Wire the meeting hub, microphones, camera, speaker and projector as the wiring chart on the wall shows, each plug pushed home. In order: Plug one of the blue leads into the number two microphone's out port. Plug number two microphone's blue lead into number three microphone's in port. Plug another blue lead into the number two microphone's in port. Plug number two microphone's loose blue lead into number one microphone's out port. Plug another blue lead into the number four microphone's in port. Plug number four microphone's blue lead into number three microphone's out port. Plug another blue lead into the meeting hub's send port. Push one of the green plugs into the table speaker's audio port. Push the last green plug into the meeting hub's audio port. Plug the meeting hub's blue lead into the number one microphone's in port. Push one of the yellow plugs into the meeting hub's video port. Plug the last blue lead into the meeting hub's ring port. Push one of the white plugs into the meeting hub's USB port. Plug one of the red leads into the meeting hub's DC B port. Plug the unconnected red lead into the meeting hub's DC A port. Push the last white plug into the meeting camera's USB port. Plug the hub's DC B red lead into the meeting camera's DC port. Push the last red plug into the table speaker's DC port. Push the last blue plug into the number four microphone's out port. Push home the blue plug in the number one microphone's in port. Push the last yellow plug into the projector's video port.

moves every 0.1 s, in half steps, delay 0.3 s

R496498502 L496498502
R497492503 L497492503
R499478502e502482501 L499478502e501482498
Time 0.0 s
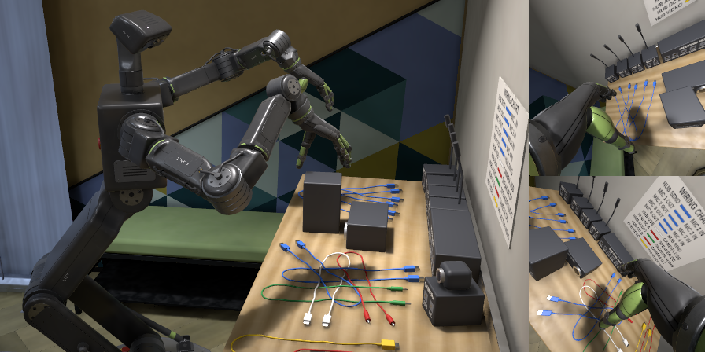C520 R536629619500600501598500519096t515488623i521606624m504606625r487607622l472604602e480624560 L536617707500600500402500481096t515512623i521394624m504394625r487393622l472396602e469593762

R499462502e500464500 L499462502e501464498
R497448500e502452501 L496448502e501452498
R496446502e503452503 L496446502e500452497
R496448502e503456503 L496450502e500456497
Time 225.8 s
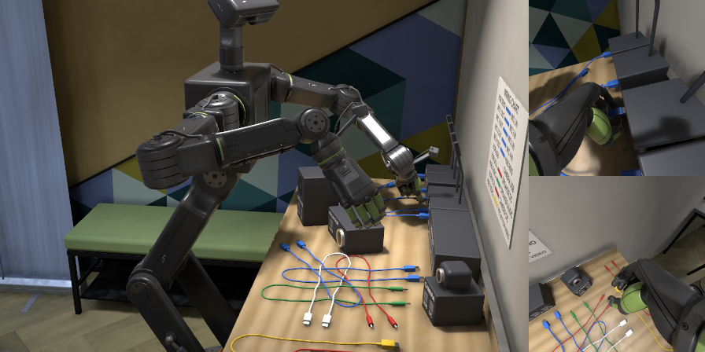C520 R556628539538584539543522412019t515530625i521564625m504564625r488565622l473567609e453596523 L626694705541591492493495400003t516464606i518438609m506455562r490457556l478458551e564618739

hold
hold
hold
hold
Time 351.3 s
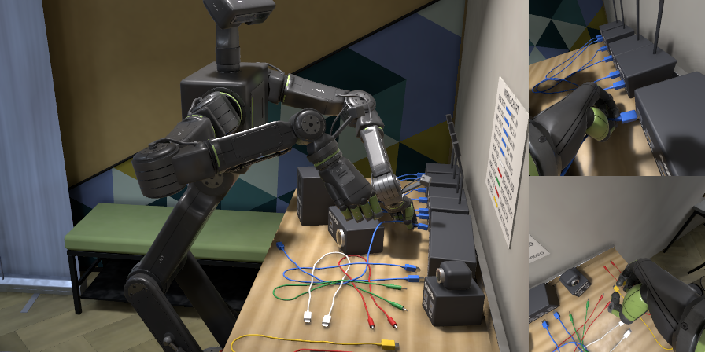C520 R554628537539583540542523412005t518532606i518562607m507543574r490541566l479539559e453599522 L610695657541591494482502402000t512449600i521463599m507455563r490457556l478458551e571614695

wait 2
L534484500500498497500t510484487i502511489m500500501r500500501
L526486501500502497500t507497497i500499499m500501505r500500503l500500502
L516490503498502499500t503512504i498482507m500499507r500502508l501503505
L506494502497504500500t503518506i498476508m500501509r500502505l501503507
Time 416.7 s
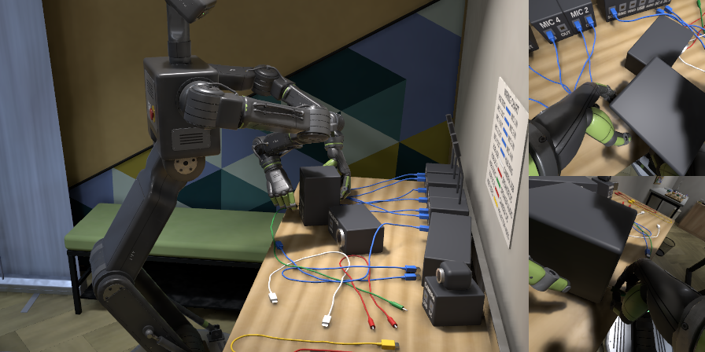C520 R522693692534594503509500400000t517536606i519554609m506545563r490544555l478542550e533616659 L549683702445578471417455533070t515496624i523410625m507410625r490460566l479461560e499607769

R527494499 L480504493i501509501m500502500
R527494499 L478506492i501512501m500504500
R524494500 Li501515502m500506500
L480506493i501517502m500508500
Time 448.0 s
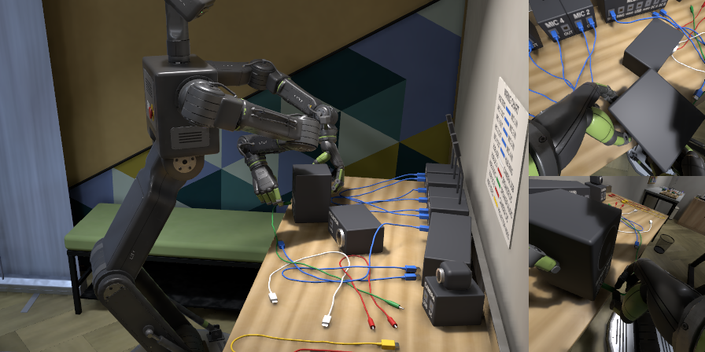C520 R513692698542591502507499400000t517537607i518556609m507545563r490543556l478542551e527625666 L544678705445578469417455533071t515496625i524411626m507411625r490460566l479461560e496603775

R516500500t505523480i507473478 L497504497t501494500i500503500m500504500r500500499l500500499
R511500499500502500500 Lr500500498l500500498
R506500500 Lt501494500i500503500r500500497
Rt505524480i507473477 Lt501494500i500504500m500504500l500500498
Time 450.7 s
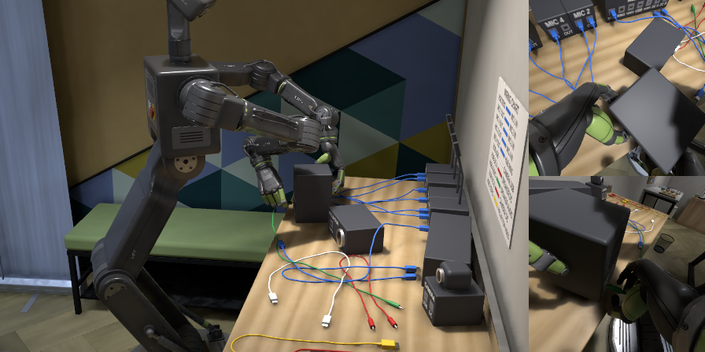C520 R517694699542591501505498400011t517528606i518566608m506544574r490540566l479539559e527625665 L544679705445578469417455533063t514491624i524412625m507415626r490460563l479461557e496603775

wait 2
R498496499t500504500i501495499
R498494499
Ri500495500
Rt500502500i500496500
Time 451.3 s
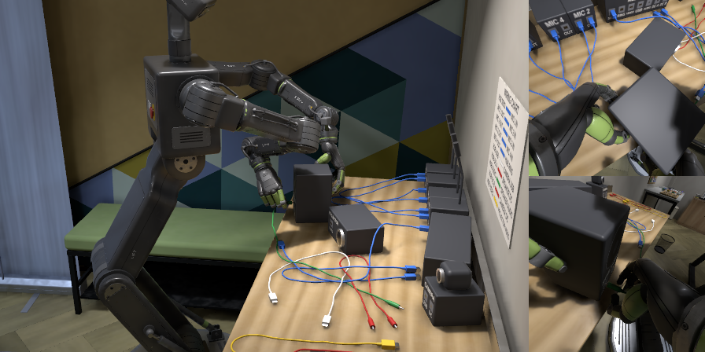C520 R516694699542591501506498400010t518529606i518565608m506544574r490540566l479539559e527626665 L544679705445578469417455533063t514491624i524412625m507415626r490460564l478461558e496603775

Ri500496500
Rt500502500i501495500
Rt500503500i500501500
hold
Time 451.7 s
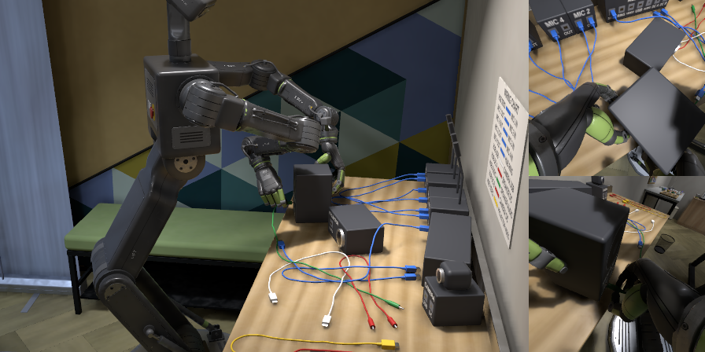C520 R516693699542591501506498400003t518534606i518560608m506544574r490540566l479539559e527625665 L544679705445578469417455533063t514491624i524412625m507415626r490460564l478461558e496603775

Rt500505497i501493496
Rt502517488i504480487m500500497r500500498l500500498
Rt504527479i507472477r500500497
Rt505529477i508472475m500500497l501500497
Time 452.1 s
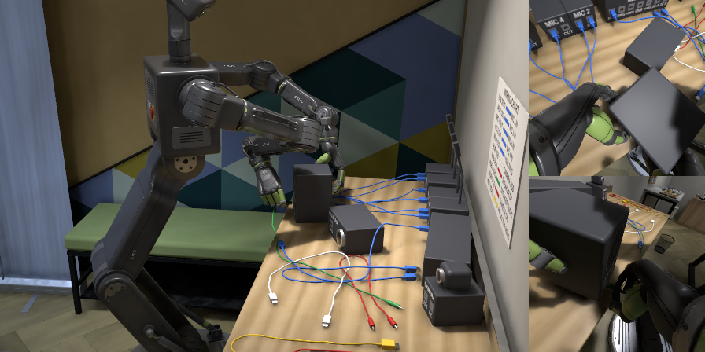C520 R516693699542591501506498400001t518536607i518560608m506544574r490540566l479539559e527625665 L544679705445578469417455533063t514491624i524412625m507415626r490460564l478461558e496603775

Rt505529477i508471475m500500497r500500497
Rm500500497r500500497l501501498
R498496499m500500497l500500498
R504496498i508470474m500500497r500500497l500500498
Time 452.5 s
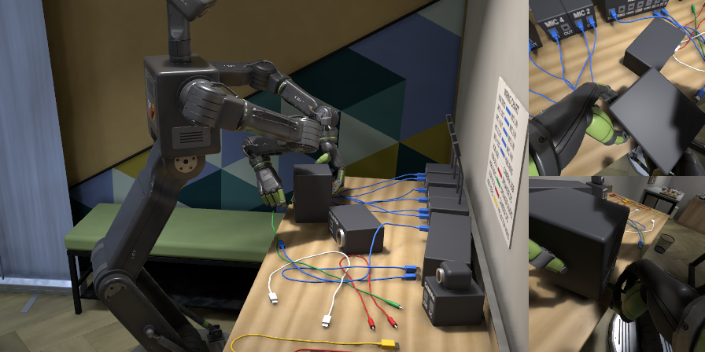C520 R516694699542591501506498400000t518538605i519557607m506544571r490540563l479539557e527625665 L544679705445578469417455533063t514491624i524412625m507415626r490460564l478461558e496603775

R508496499501502498500 L497500497
R514496499m500500497r500501497l500501498
R518496500500504497500 L497502497
R524496500
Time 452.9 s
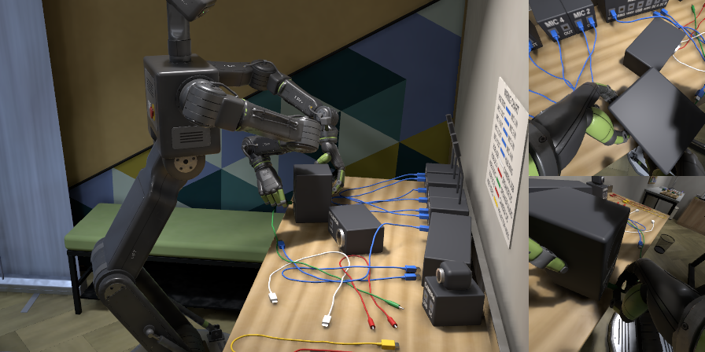C520 R516693699542591501506498400000t518539605i518557608m506544567r490540560l479540554e527625665 L544679705446578469417455533063t514491624i524412625m507415626r490460564l478461558e496603775

R524496500i508470473m500501498r499501499l500501498e505500491 L494504498
R524496500501502498500
R524496500501504498500 L491506498
R523494498t507526478r500501499 L490506496
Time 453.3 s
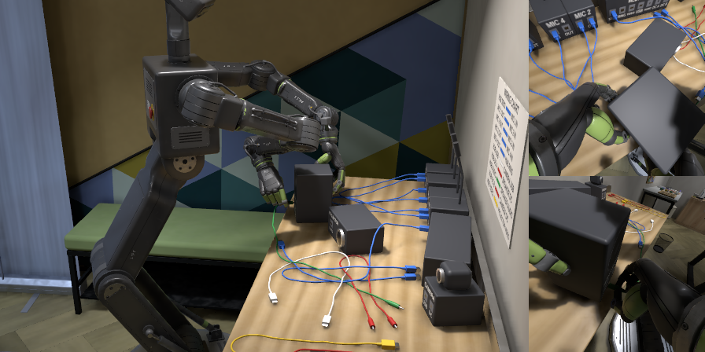C520 R518693699542591500504498400000t516539605i518558608m506544564r490541557l479541553e527625665 L545679705446578469417456533064t514491624i524411625m507413625r490460564l478461558e496604775

hold
R515496497
hold
hold
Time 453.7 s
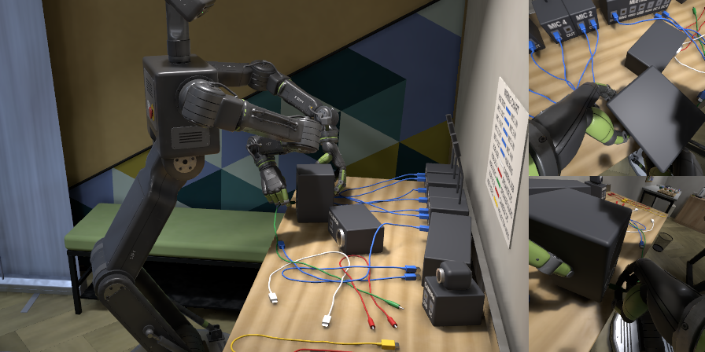C520 R519693699542591500503499400000t515540604i518558607m506545563r490542556l478542551e528625664 L546679705447579468416457533066t514491624i524409625m507411625r490460564l478461558e496604775

hold
hold
R517494499498502499500
R523494498498504499500 L484508494
R527492499500504497500 L484510494
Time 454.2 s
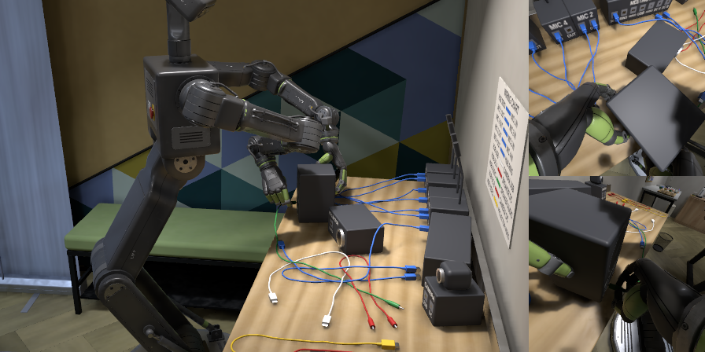C520 R520693699542591500503499400000t515540604i518558607m506545563r490542556l478542551e528625664 L546679705447579468416457532066t514491624i524408625m507411625r490460564l478461558e496604775

R530492499500504497500 L483512496
hold
Li499508501
hold
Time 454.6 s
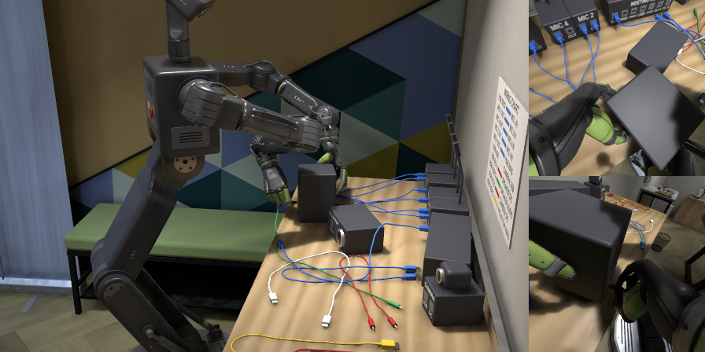C520 R521693699541591499501498400000t514540604i518558607m506545563r490542556l478542551e528625664 L546678705448579468415457532068t514491624i524407624m507409625r490460564l478461558e496604775

hold
Lt501501500
L478512494
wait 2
R520494499501508498500
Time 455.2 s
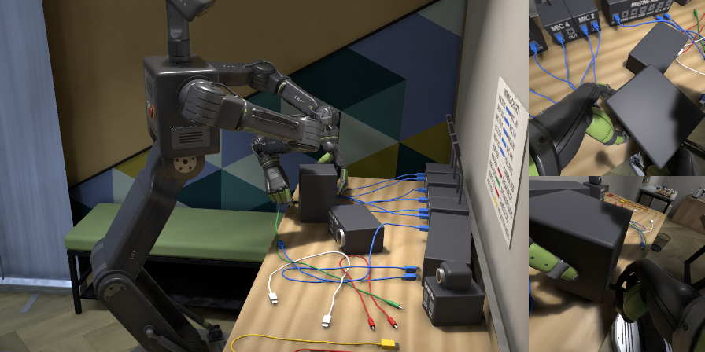C520 R522693699541591498500498400000t513540604i518558607m506545563r490542556l478542551e528625664 L547678705449579467415458532070t514491624i524405624m507408625r490460564l478461558e496604775

R521496500501514498500
R524496500500518497500
R524496500500518497500 L478514494
R521496500500518497500
R521494500500518497500
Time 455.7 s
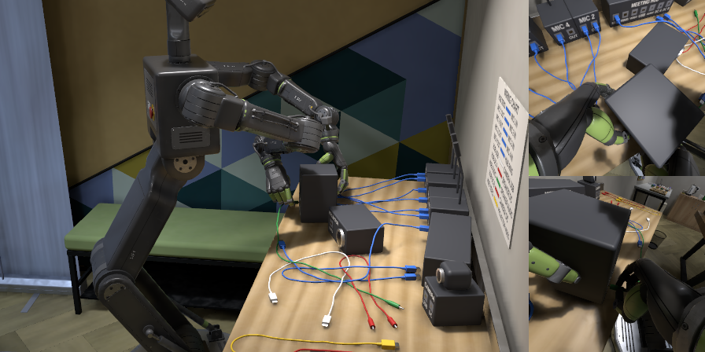C520 R523693699541591496494499400000t513540604i518558607m506545563r490542556l478542551e528625664 L547678705449579467415458532071t514492624i524405624m507407625r490460564l478461558e496604775

hold
hold
hold
hold
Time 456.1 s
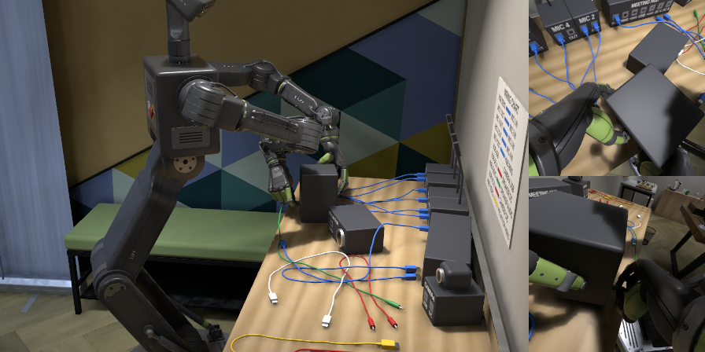C520 R524693700540591491482498402000t512541604i518559607m506545563r490542556l478542551e527626664 L547678705449579467415458532071t514492624i524404624m507407625r490460564l478461558e496604775

hold
R513496498500496497500 L481510497
R507498498500490497500 L487506497
R501498496500488497500 L493504496
R498498496500488500500 L495500496
R500498497500492500500
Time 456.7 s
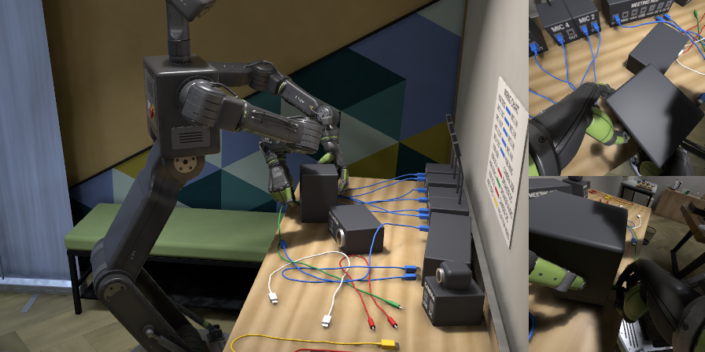C520 R524693700541591492484498401000t512541604i518559607m506545563r490542556l478542551e527626664 L547678705448579468415458532071t514492624i524405624m507407625r490460564l478461558e496604775

Rt509526477i508469475r500501499
R501498498 L490500496
hold
R501498498t507521485i506475483
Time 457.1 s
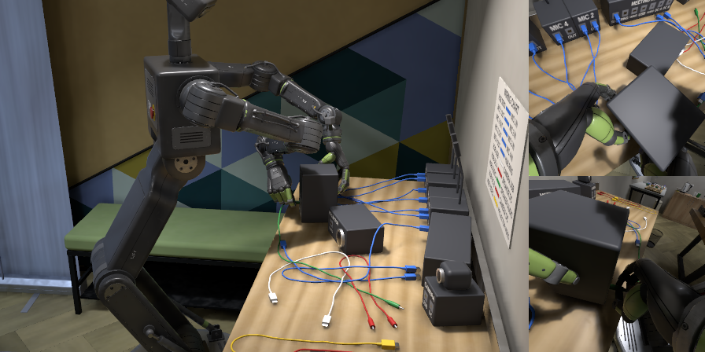C520 R523693700542591495491499400000t514540604i518558607m506545563r490542556l478542551e528625664 L548678705447578468416456532068t514492624i524408625m506411626r490460564l478461558e497604774

Rt502508496i502490496 L491500495
Rt500499500i500501500
Rt500497500i500503500
Rt500495500i499505500
Rt502490502i499507500m500499505r500498504l500499504
Rt503492502i499506500m500499506r500499503l500499503
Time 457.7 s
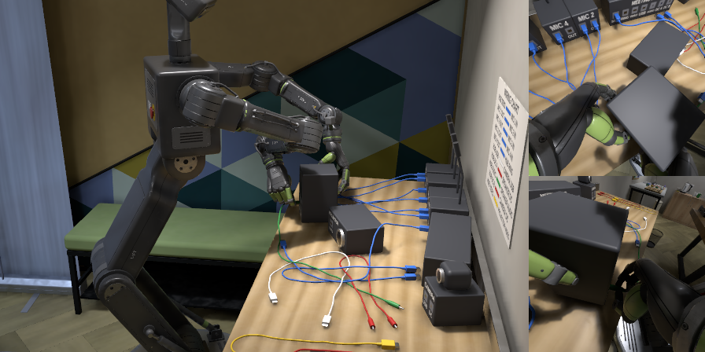C520 R523693700542591495491498400000t513539605i519559607m506545563r490543556l478542551e528625664 L548678705446578469416456532068t514492624i523409625m506411626r490460564l478461558e497604773

Rt503495501i499502500m500500506r500498507l501498506
Ri500499500m500500506r500499504l500500503
Rt501500500i500498500m500499505l500500503
Rm500499504r500500502l500500502
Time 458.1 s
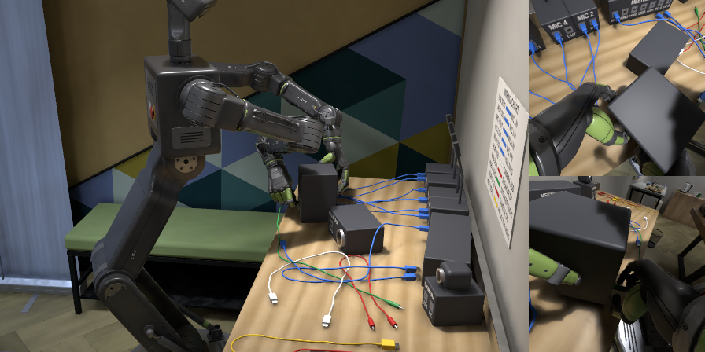C520 R524693700542591495491499400011t516530606i517567607m506544568r490542559l478540554e528625664 L548678705446578469417455533066t514492624i523410625m506413626r490460564l478461558e497604773

Rm500500503r500500502
R497500497500498500500m500500503r500500502
R489498498500494500500m500501503r500500502l501500501
R481498497500490500500 Lt501503500i501500500m500496499r500500502l501500502
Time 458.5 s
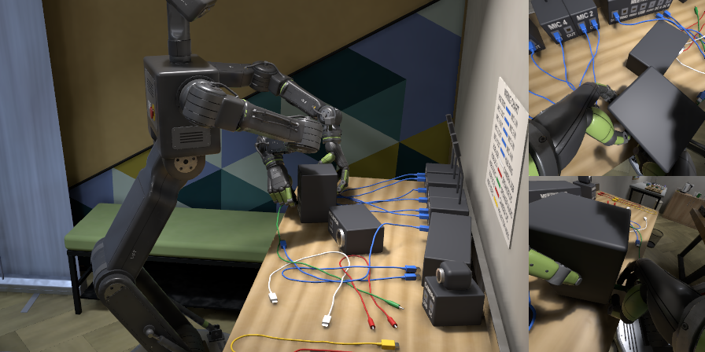C520 R524693700542591495491498400010t517529606i517565607m506543573r490540563l478540558e528625664 L548678705446578469417455533065t514492624i523411625m506414626r490460564l478461558e497604773

R476496497501488498500
R476494497501488498500i500499500m500500499r500500501l500499501 Lm500495499
R480494499500488500500 Lm500499500
R487496499500492500500 Lt500501500
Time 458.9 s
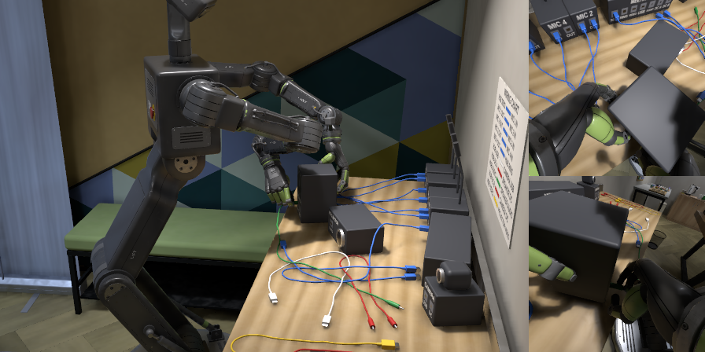C520 R521693699542591497496498400010t517529606i517565608m506544575r490540565l479540559e528625664 L547679705446578469417455533067t515493624i523411625m506413625r490460565l479461559e497604773

R493498499500496500500e500492506
Li500502501
hold
hold
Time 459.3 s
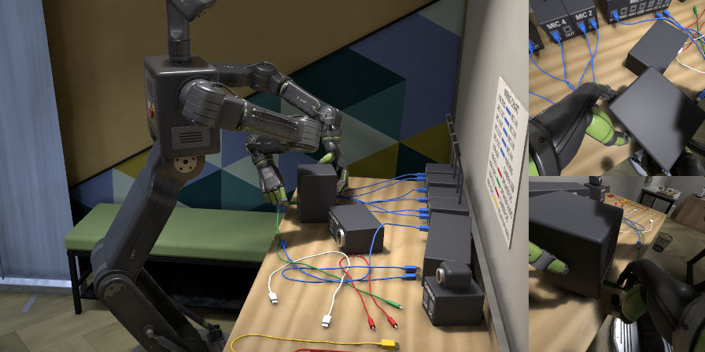C520 R518692699543590500503499400010t517529606i518565608m506544574r490540566l479539560e527625665 L547678705445578469417455533071t515495624i524410625m506410625r490460566l479461560e497604773

hold
R496488499 L506490502
R491476498e506480505 L512482508
R489466498e508468509 L511466515
R489464498e508466509 L504456520i500500499
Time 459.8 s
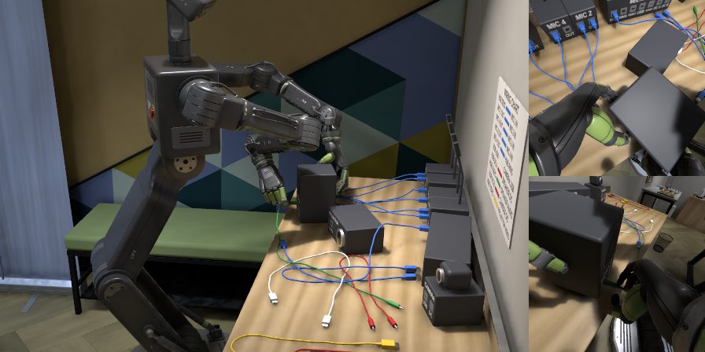C520 R518692700542591500504499400010t517529606i518565608m506544574r490540566l479539560e527624665 L547678705445578469417455533070t515496624i524411626m506410625r490460566l479461560e497604773

R491468498e506470508 L501458517
R493476499e505476507 L499468513
R496486499e502488504 L499482507i500499500
L499492502
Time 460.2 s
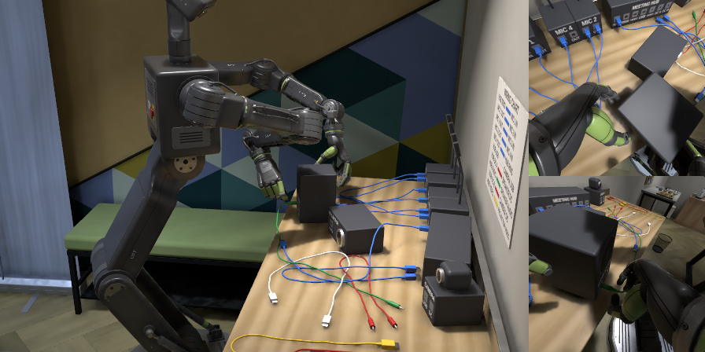C520 R516686699543591500504499400010t517529606i518565608m506544574r490540566l479539560e529619667 L549673708445578469417455533070t515496624i524412626m506410625r490460566l479461560e497601774

hold
hold
hold
R497496482502504501500t500498500i500501500 L502484510500498500500
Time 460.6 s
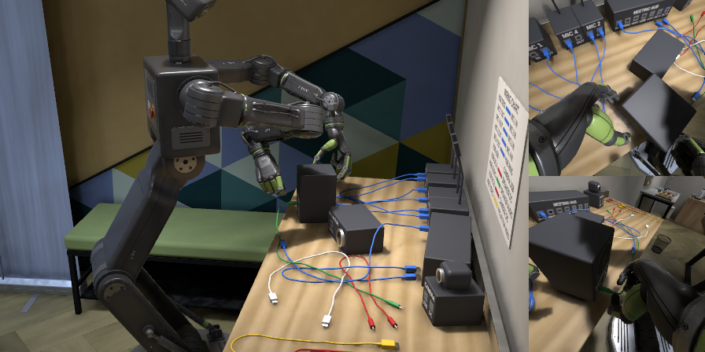C520 R515683699542591500504499400010t517529606i518565608m506544574r490540566l479539560e529616668 L550668710445578469417455533070t515496624i524411625m506410625r490460566l479461560e496599776

R497494461503510505500 L505468525498492499500
R501494435506516508500e531490440 L495458551498480496500
R504494413508518507500i500501500e539462431 L479456577498466496500
R507492400508520507500e539438428 L461458594498454496500
R509492394506520505500e535444414 L446464599498448493500
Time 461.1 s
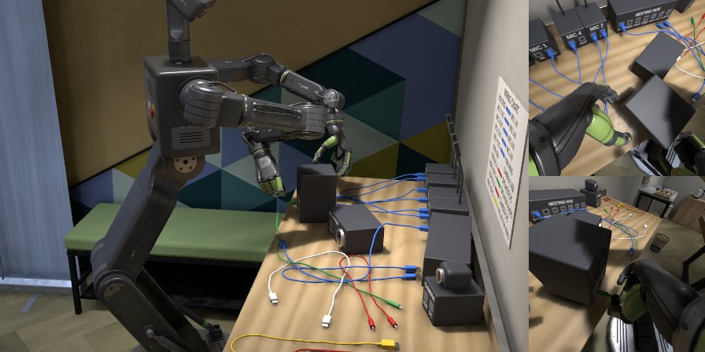C520 R515683696541591500500500400011t517528606i518565608m506544574r490540566l479539560e531616664 L550665713446578467416455531070t515496624i524411625m506410625r490460566l479461560e495598778

R513494390505520504500e527464399 L440466599499448492500
R518496391504518501500e518478391 L440464596498450493500
R523496391503516500500 L441462592500450494500
R525496392501516498500 L441460589501450493500
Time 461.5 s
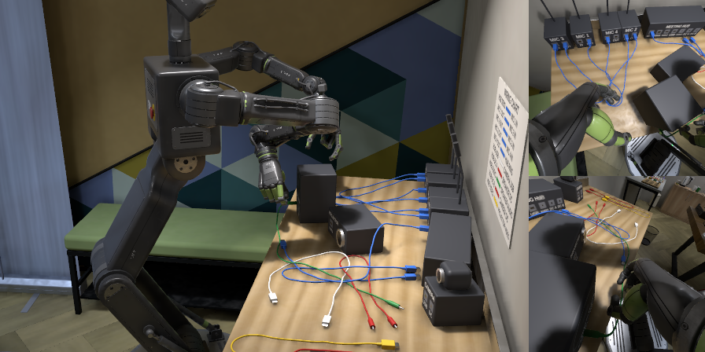C520 R517682676537593500487505401012t517528606i518566608m506544574r490540566l479539560e539606648 L544657731463579452409459504070t515496624i524411625m506410625r490460566l479461560e478589797

R525498395500514497500 L442458588502454494500
R528498395498512496500e480488382 L443458591502454494500
R531498394497512495500 L444458592504454495500
R529500396498510493500 L444458592504454495500
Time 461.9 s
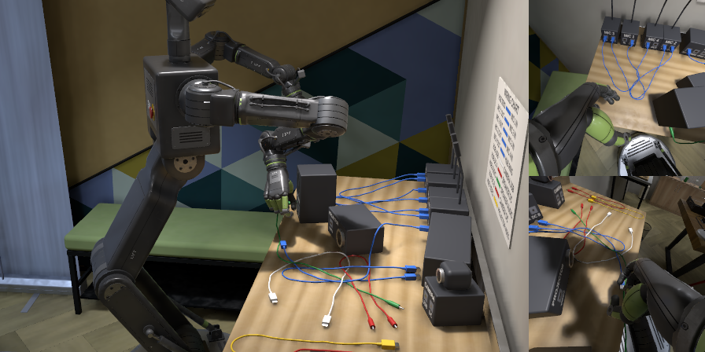C520 R521681652537593498474508404012t517528606i518566608m506544574r490540566l479539560e541601624 L533649751488580442411465470070t515496624i524411625m506410625r490460566l479461560e452583810

R532500396498510493500 L444458592505454497500
R534500397497510495500e440494389 L444460592505454497500
R534500400497510495500e427510395 L447464592505456497500
R535500398497510495500e418516402 L449464593507458498500
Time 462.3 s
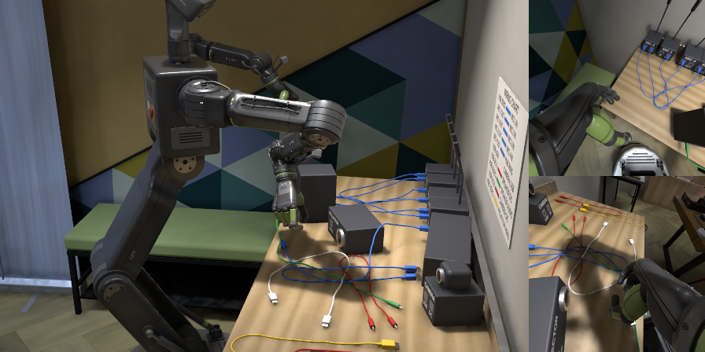C520 R527681630540592494466508406012t517528606i518566608m506544574r490540566l479539560e534598599 L522641771512581443425470441070t515496624i524411625m506410625r490460566l479461560e427587814

R539500397495512493500e419512416 L450466589506458500500
R540500399495512493500e426504433 L456470578506464500500
R544502400495512496500e437502451 L466478561506472500500
R548502404494512498500e448504463 L479486540503482500500
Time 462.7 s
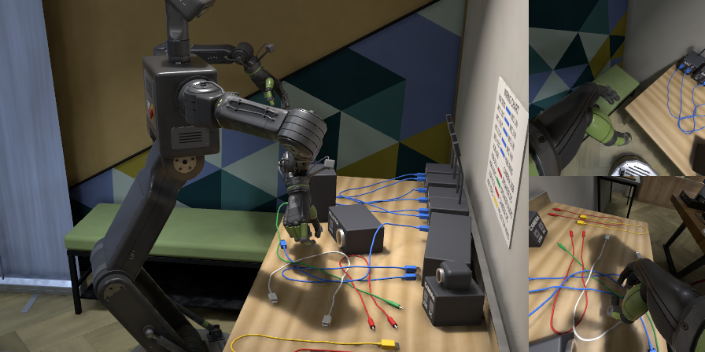C520 R535682608542590489460508409012t517528606i518566608m506544574r490540566l479539560e519598576 L512633792532583454448475418070t515496624i524411625m506410625r490460566l479461560e409594812

R556502408496514499500e469500478 L490492518502492501500
R560502412496516499500 L498496506
R574504424496520502500
R583510437496522507500 L500500500500500500500
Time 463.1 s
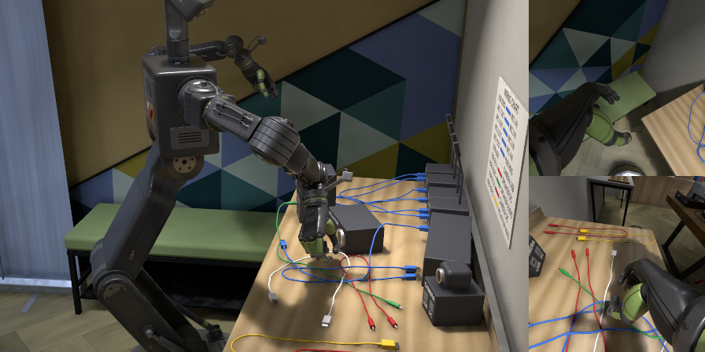C520 R545682586543588482452506413012t517528606i518566608m506544574r490540566l479539560e505599564 L505628805542583464466477409070t515496624i524411625m506410625r490460566l479461560e402599810

R586516456498520509500
R580522469499518510500
R554526481499512507500
R525526490497508503500
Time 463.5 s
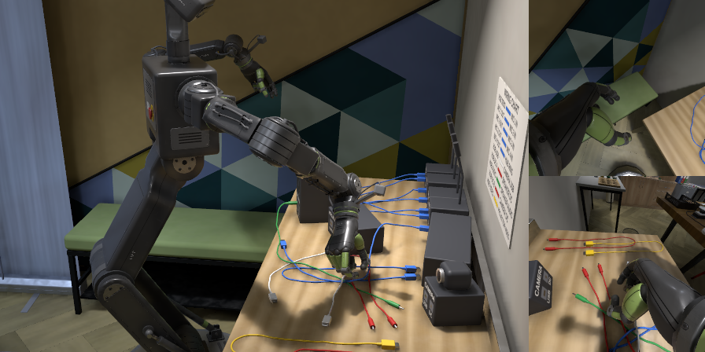C520 R560684569538589474440502420012t517528606i518566608m506544574r490540566l479539560e507599566 L504628806542584465467478408070t515496624i524411625m506410625r490460566l479461560e402599810

R507516495
hold
hold
hold
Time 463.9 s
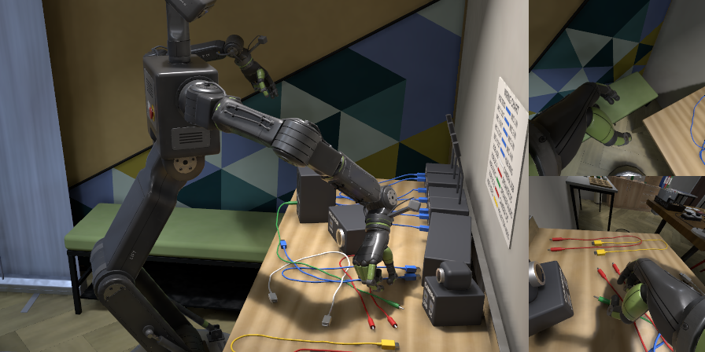C520 R572690564530591470432498427012t517528606i518566608m506544574r490540566l479539560e518603576 L505628806542584465468478408070t515496624i524411625m506410625r490460566l479461560e402599810

L500498500
hold
hold
hold
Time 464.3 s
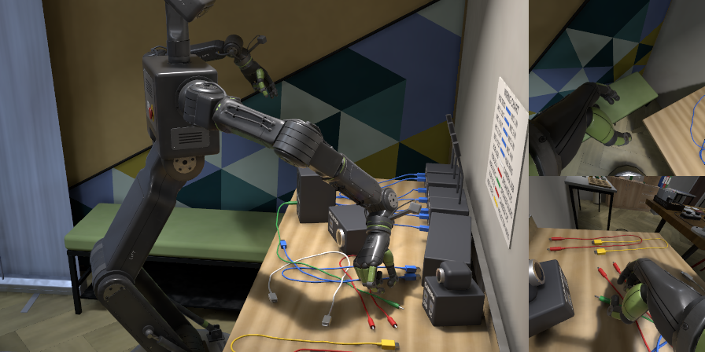C520 R572691564530591470432498427012t517528606i518566608m506544574r490540566l479539560e519604577 L504628806542584465467478408070t515496624i524411625m506410625r490460566l479461560e401599810

hold
hold
R497496500
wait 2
R498498499
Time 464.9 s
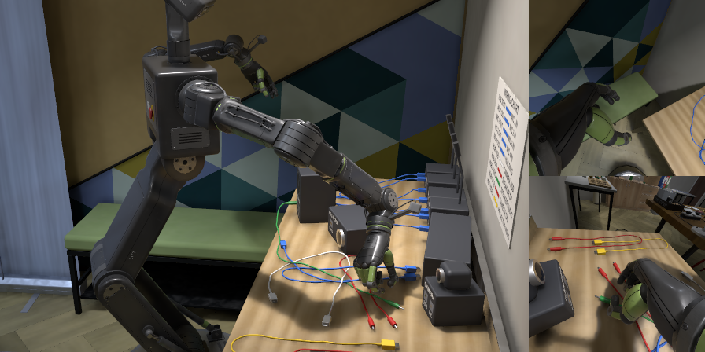C520 R572691564530591470432498427012t517528606i518566608m506544574r490540566l479539560e519604577 L505628806542584465467478408070t515496624i524411625m506410625r490460566l479461560e402599810

hold
R498496499 Lt500494500i500507500m500506500
R497488500 Lt500488500i500513500m500512500
R499480502 Lt500488500i500512500m500512500
R500486500503498500500 Lt500489500i500512500m500512500
R500498500 Lt500490500i500512500m500512500
R500510500 Lt500491500i500511500m500512500
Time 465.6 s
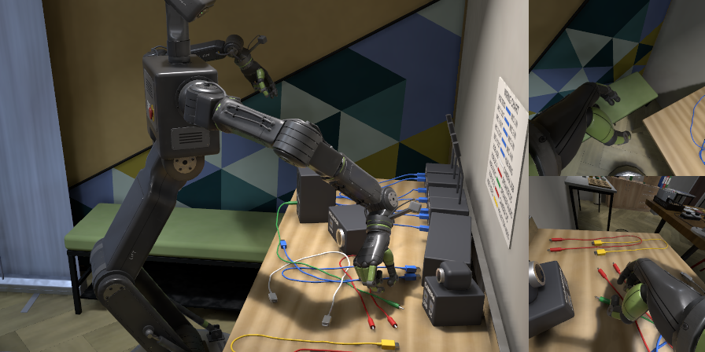C520 R572690564530591470432498427012t517528606i518566608m506544574r490540566l479539560e518603576 L505628806542584465467478408059t515490624i524417625m506416625r490460566l479461560e402599810

R500514500 Lt500491500i500505500m500505500
R498508499 Lt500497500i500503500m500504500
R497502500 Lt500496500
Lt500495498i499504499m500503499
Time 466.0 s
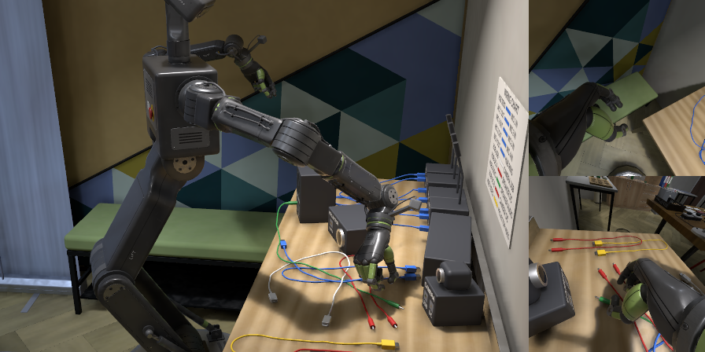C520 R572689564530591471432499426012t517528606i518566608m506544574r490540566l479539560e518603576 L505628806542584465467478408031t515477625i524432625m506431625r490460566l479461560e402599810

Lt501479494i498511497m500510497r500500498l500500498
Lt500492498i499504499m500504499r500500499l500500499
Lt501484495i499507498m499507497r500500498l500500498
Lt499511503i501493502m500494502r500500502l500500501
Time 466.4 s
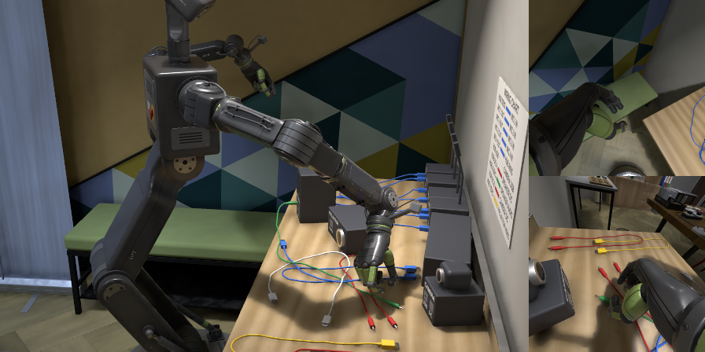C520 R572690564530591471432499426012t517528606i518566608m506544574r490540566l479539560e518604576 L505628806542584465467478408021t515472624i524436625m506435625r490460566l479461560e402599810

hold
hold
hold
hold
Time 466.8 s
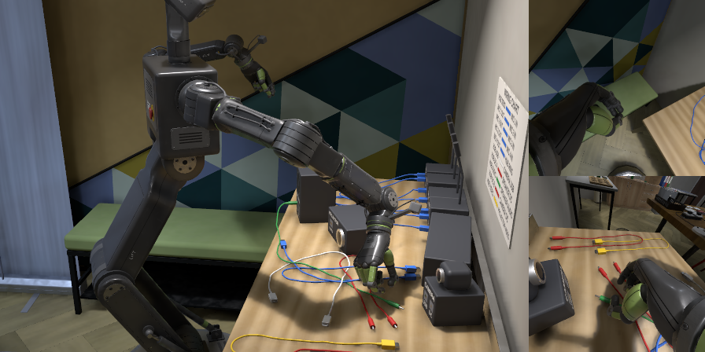C520 R572690564530591471432499426012t517528606i518566608m506544574r490540566l479539560e518604576 L505628806542584465467478408000t516457620i522442624m506442623r490460564l479461558e402599810

L499498502
hold
hold
hold
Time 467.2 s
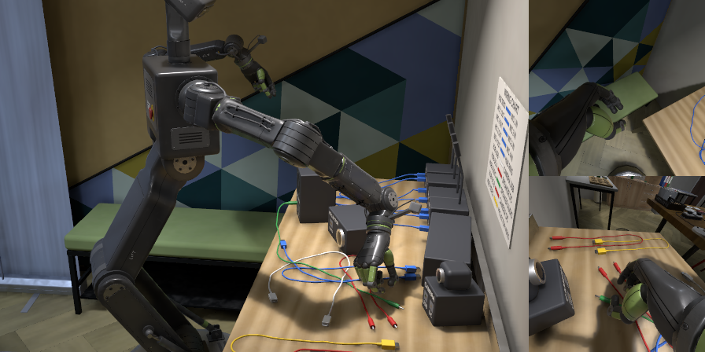C520 R572690564530591471432499426012t517528606i518566608m506544574r490540566l479539560e518604576 L505628806542584465467478408020t515470624i523436625m506436625r490460566l479461559e402599810

R510510498500504500500t501501500i500499500
R520522496498506499500
R522530496497506500500t500501500
R517532496
R510530498500502500500
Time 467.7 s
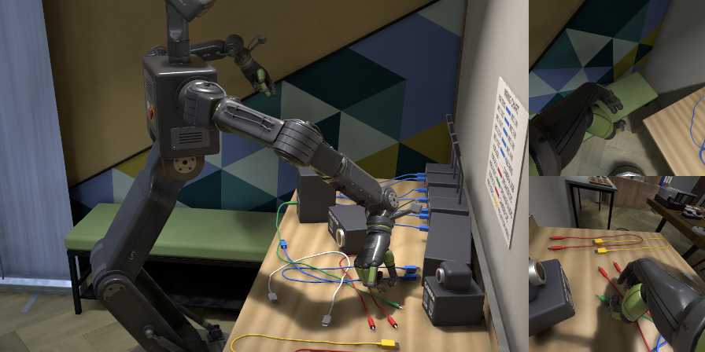C520 R573691564530591471431499427012t517528606i518566608m506544574r490540566l479539560e519604577 L505628806542584465467478408020t515471624i523436625m506436625r490460566l479461559e402599810

R503524497
R498520499
R498516499
hold
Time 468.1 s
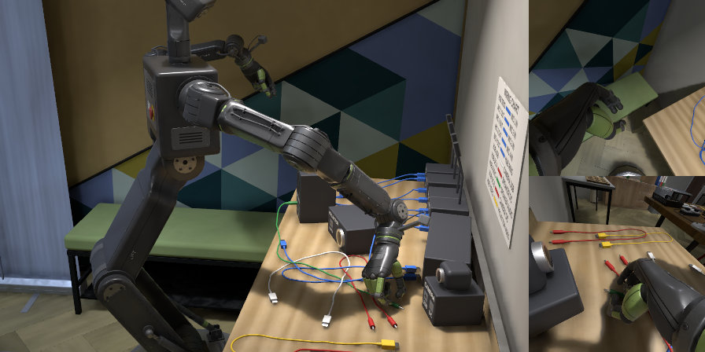C520 R577699563528591469429498429011t517528606i518565608m506544574r490540566l479539560e524610584 L505628806542584465468478408020t515471624i523436625m506436625r490460566l479461559e402599810

R497504500t500499501
hold
R498502499
hold
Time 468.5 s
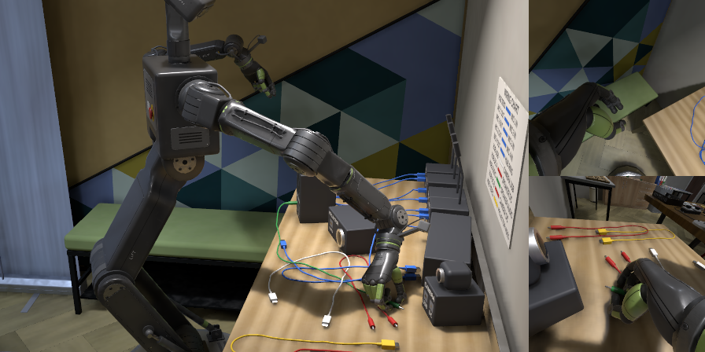C520 R577702563529591469429498430010t518529605i518565608m506544574r490540566l479539560e524612585 L505628806542584465467478408020t515471624i523436625m506436625r490460566l479461559e402599810

Rt499498502
hold
hold
hold
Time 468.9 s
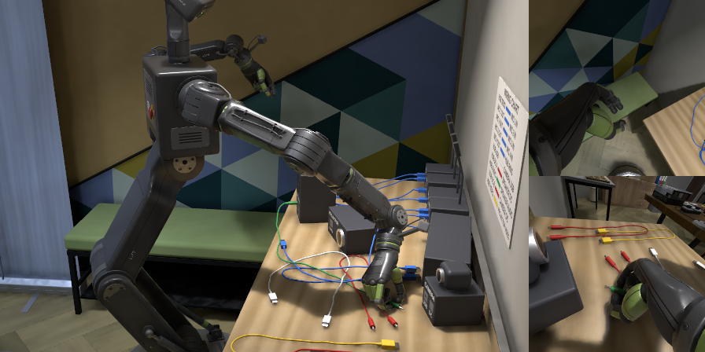C520 R577702563529591469429498429010t518529605i518565608m506544574r490540566l479539560e524612585 L505628806542584465467478408020t515471624i523436625m506436625r490460566l479461559e402599810

Rt499497502
Rt499500502i500498500
Rt499504501i500495500
hold
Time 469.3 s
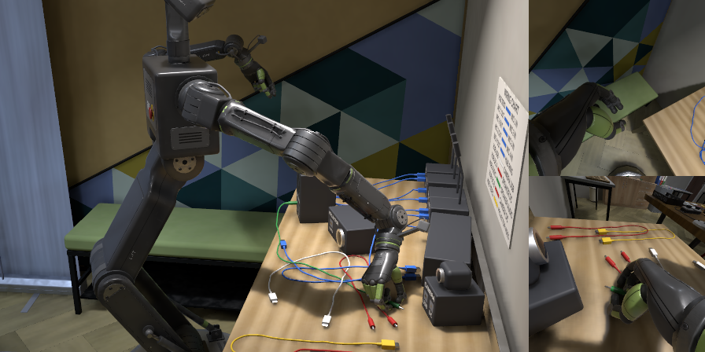C520 R577702563529591469429498430010t518529606i518565608m506544574r490540566l479539560e524612585 L505628806542584465467478408020t515471624i523436625m506436625r490460566l479461559e402599810

Rt500504500i501495500
Ri501495500
Ri501495500
Rt499497500i500495500
